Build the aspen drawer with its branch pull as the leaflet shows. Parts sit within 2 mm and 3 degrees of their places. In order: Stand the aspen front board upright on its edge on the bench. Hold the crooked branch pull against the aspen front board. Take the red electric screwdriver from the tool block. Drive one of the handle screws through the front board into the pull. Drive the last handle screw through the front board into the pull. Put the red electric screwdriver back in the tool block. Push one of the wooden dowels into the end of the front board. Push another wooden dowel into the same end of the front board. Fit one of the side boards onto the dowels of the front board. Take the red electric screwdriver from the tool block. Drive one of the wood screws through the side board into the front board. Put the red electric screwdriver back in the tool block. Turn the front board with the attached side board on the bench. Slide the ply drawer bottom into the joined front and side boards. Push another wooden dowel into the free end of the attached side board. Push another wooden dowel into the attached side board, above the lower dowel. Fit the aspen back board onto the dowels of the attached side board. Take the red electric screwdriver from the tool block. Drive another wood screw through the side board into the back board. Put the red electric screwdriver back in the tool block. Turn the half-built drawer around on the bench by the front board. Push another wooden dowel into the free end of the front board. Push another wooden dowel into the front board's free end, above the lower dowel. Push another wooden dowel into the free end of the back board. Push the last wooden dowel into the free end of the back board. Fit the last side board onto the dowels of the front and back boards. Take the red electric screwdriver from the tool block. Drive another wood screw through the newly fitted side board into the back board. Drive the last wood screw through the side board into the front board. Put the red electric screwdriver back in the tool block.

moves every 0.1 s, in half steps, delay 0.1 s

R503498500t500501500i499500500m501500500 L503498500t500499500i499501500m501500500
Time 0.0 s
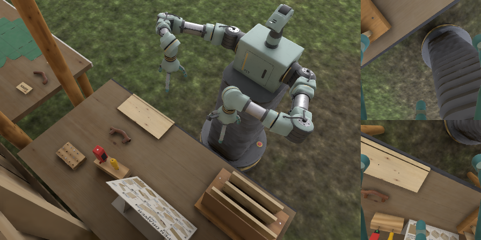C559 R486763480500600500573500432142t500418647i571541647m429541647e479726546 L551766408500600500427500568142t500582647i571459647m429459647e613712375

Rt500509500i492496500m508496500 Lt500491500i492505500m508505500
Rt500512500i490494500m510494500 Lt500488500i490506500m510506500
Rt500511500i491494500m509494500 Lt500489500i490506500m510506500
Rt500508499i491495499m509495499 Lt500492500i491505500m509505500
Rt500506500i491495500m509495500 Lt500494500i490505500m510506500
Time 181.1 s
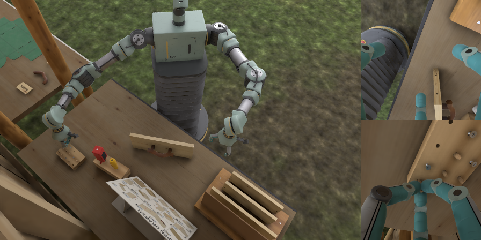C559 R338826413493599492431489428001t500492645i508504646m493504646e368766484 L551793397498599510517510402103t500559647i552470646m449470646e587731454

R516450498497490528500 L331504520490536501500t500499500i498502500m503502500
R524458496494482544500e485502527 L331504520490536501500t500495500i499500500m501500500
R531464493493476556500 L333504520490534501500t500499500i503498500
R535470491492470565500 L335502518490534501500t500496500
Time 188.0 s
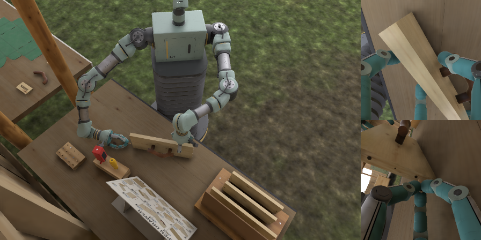C559 R421831417596518480482598504001t500492645i508504645m492504646e373769477 L500811403499600501480500402053t500533647i531482647m469482646e556744446

L502570504t500488500i489506500m510506500
L502550504t500488500i489506500m510506500
L502536504t500501500i490505500m510506500
L502528504t500488493i485509491m514509492
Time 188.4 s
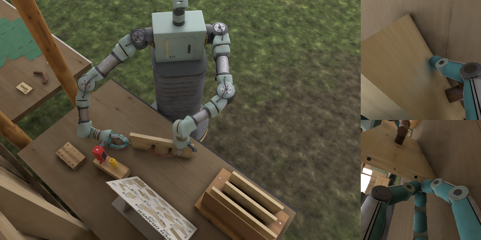C559 R421831417596518480483598504001t500492645i508504645m492504646e373769477 L500824403499600501480500402027t500521647i519489647m480488647e555752447

L502526504t500470480i469520472m531520473
L502526504t500456464i461525452m539525452
L504528504t500456463i469526461m532525460
L504530504t500457465i467525458m534525458
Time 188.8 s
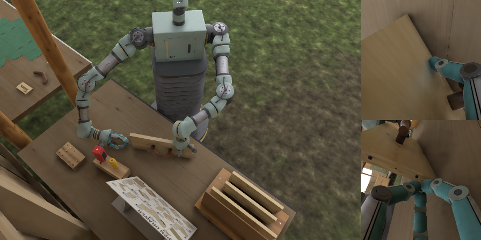C559 R421831417596518480482598503001t500492645i508504645m492504646e373769477 L500826403499600500480499402011t500520646i504491640m494491641e554754448

Lt500457466i468526459
hold
L503530506
hold
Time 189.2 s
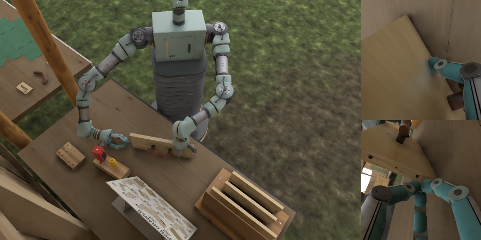C559 R421831417596518480483598503001t500492645i508504645m492504646e374769476 L500826403499600499480499402011t500519645i504490640m494490640e554754448

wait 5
R502498500
R504498500i491495495m509495495
R508496501500500498500
R510496501
R512494499
R514496499500498498500
R512496497
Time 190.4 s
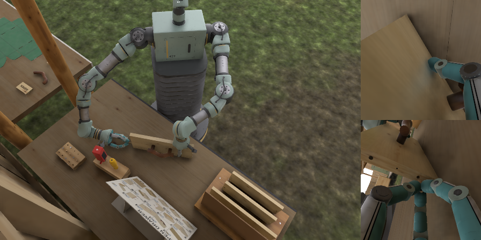C559 R422831417597517480483599503001t500492645i508504646m492504646e374770476 L500826403499600499480499402011t500519645i504490640m494490640e554754448

R512498499
R510498497
R512498497
R512498497
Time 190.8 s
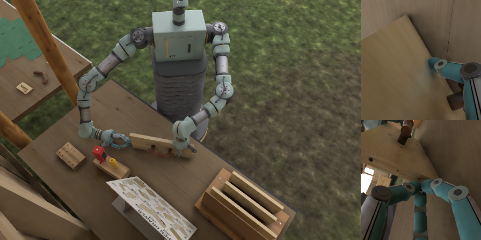C559 R424831417597516481484599503001t500492645i508504646m492504646e374770476 L500826403499600499480499402011t500519645i504490640m494490640e554754448

R514500497
R516500498
R518500498
R518500498
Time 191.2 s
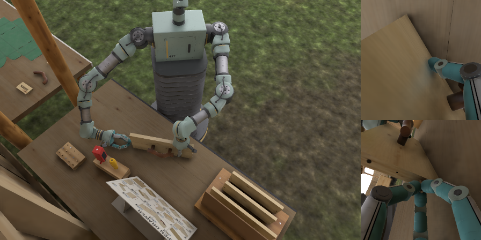C559 R425831417597516481484599503001t500492645i508504646m492504646e375770475 L500826403499600499480499402011t500519645i504490640m494490640e554754448

R516500498
R514500497500500500500
hold
hold
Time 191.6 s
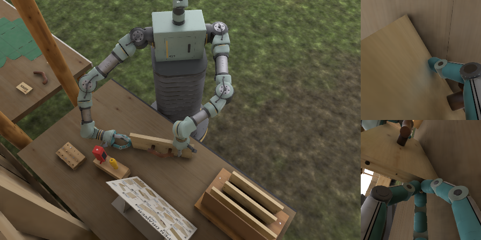C559 R426831416597516481484599503001t500492645i508504646m492504646e375770475 L500826403499600499480499402011t500519645i504490640m495490640e554754448

hold
Rt500505498i493496496m507496496
Rt500502499i497499499m503499499
Rt500499500i501500500m499500500
Rt500498500i502501500m498501500
Rt500497500i503502500m497502500
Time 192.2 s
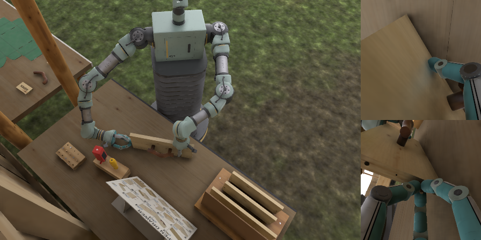C559 R427831416597516481484599503003t500491646i509504646m492504646e375770475 L500826403499600499480499402011t500519645i504490640m494490640e554754448

hold
Ri501501500
Rt500498500
hold
R500498500
R496498502t500498501
R492498503
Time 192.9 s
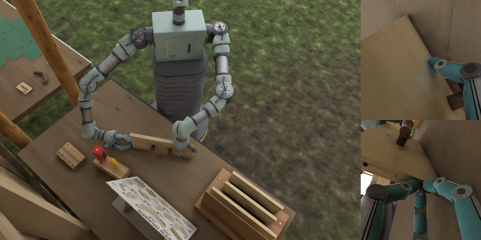C559 R428831416597516481484599503009t500488645i511506646m489506646e375770475 L500826403499600499480499402011t500519645i504490640m494490640e554754448

R486500503
R482502504i501501500m499501500
R480504504
R483504504t500499501i501501501
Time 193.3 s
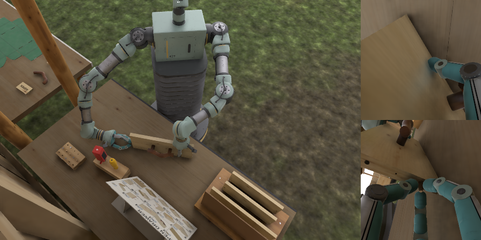C559 R426831416597516481484599503010t500487646i511506646m489506646e375770475 L500826403499600499480499402011t500519645i504490640m494490640e554754448

R486504503
hold
hold
hold
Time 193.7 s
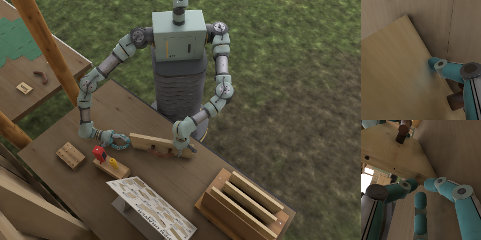C559 R423832417597516481484599503012t500486647i512507647m488507646e375771476 L500826403499600499480499402011t500519645i504490640m494490640e554754448

hold
hold
hold
R502500500
R502502498
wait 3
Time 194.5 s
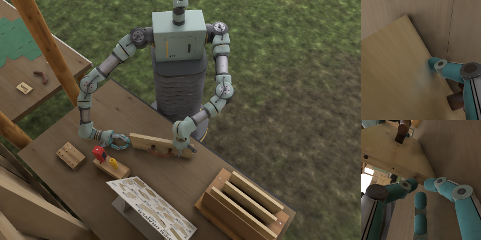C559 R423832417597516481484599503012t500486647i512507647m488507646e376771475 L500826403499600499480499402011t500519645i504490640m494490640e554754448

R500498500
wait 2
Rt500521489i483490488m517491489
Rt500523488i481489486m519489486
Ri483490487
Ri487492489
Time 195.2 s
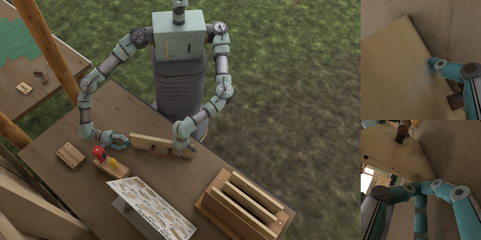C559 R423832417597516481484599503000t500495643i506504643m494504643e376772475 L500826403499600499480499402011t500519645i504490640m494490640e554754448

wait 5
R506498499
R514498497
R522498496
R529498495
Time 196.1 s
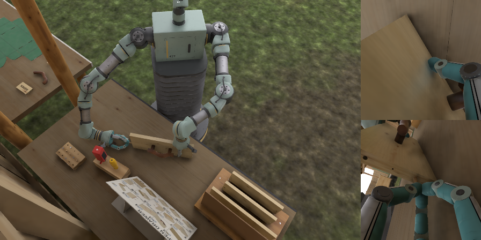C559 R424832417597516481484599503000t500496643i506505642m494505642e376772475 L500826403499600499480499402011t500519645i504490640m494490640e554754448

R533498493
R537498494
R535496493
R533496493
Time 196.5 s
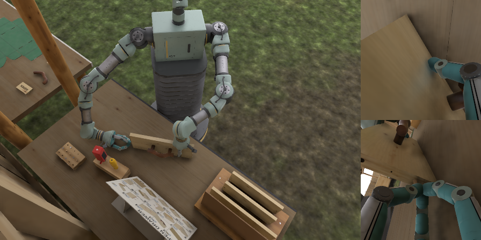C559 R426833416597517480484599503000t500497642i506506642m494506642e376771475 L500826403499600499480499402011t500519645i504490640m495490640e554754448

R533498495
R533498495
R533498495t500514492
R533498495t500518488
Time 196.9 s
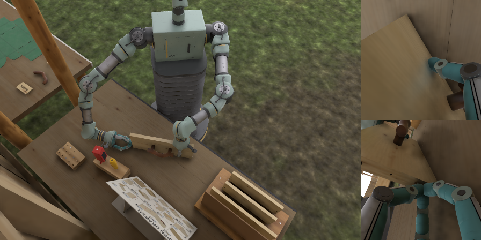C559 R427833416597517480483599503000t500498641i506507642m494507642e376771475 L500826403499600499480499402011t500519645i504490640m495490640e554754448

R533496495t500517488
R533494495
R531492495
R533492495
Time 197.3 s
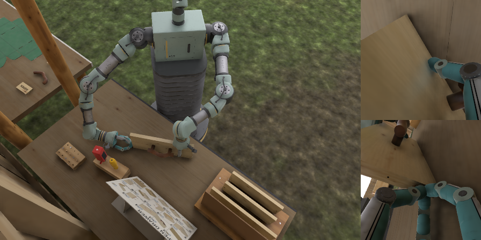C559 R429833415597517480483599504000t500502640i506510642m494510642e376771474 L500826403499600499480499402011t500519645i504490640m495490640e554754448

R533492493
R535492493
R535492493
R535492493
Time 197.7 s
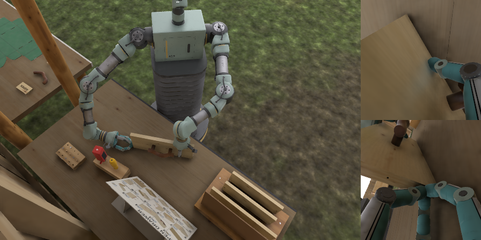C559 R430833415596517480483598504001t500502640i506510642m494510642e376771474 L501826403499600499480499402011t500519645i504490640m495490640e555754448

R535492493
hold
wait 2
R512494497t500478508i507500505m493500505
R520492496t500473509i507501505m493501505
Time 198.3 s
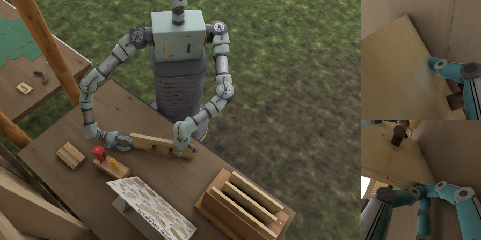C559 R430833415596518480483598504001t500502640i506510642m494510642e376771474 L501826403499600499481499402011t500519645i504490640m495490640e555754448

R514490497498498496500t500470509i507501505
R508486499t500470509i506500503m492501504
R498486500t500469510i506499502m491501504
R490486501t500470510i502498500m491501504
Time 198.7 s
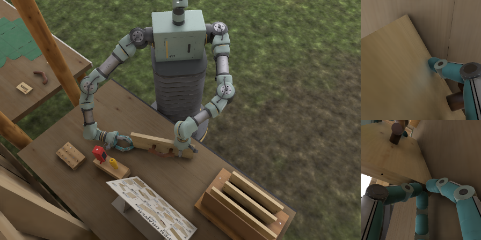C559 R429834416597517481484599504009t500492641i513510647m490508645e376771474 L501826403497600500481499402011t500519645i504490640m495490640e556754448

R486486501498498498500t500471510
R486488499t500473509m500500501
Rm503500499
R494488497 L493536509501500492500
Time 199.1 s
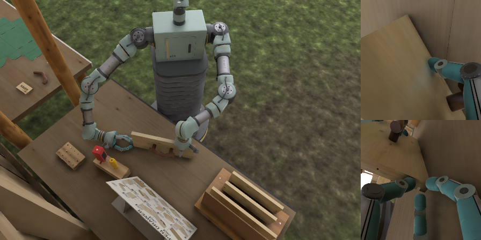C559 R428833416597517482484599503020t500482646i515508647m483509648e377772474 L501826402496600500481499402011t500519645i504490640m495490640e556754448

R498488500498500498500
Rt500480505
R500490500
Rt500481505
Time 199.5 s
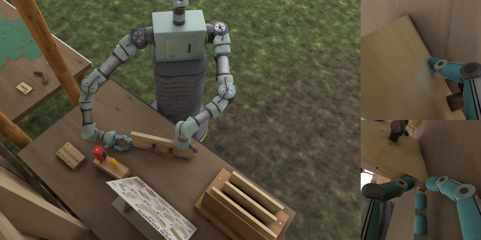C559 R427833416597516482484599503019t500482647i515508647m486509647e377772474 L501825402495600500481499402011t500519645i504490640m495490640e556754448

Rt500495504i496498500m504497500
R500494500t500504501i495497500m505497500
R500496500t500506500
R498500502500500498500t500504501i495497500m505497500
R504504502t500501502i495497499m505497499
